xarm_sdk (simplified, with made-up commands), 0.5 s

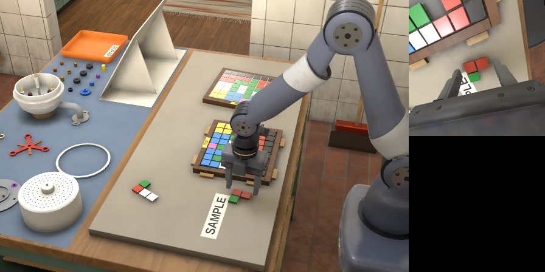R 441 -15 59, 0 0 -100, -99 11 0, 64. Base. Camera 276 1036 1035, 20 -77 -61, -97 -25 0
arm.set_servo_cartesian([440.8, -15.5, 58.8, -179.9, -0.2, -96.4])
arm.set_gripper_position(492)
base.move(0.0, 0.0, 0.0)

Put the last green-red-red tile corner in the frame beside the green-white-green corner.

arm.set_servo_cartesian([442.6, -15.8, 49.9, -180.0, -0.3, -95.9])
base.move(-0.1, -0.1, 0.0)
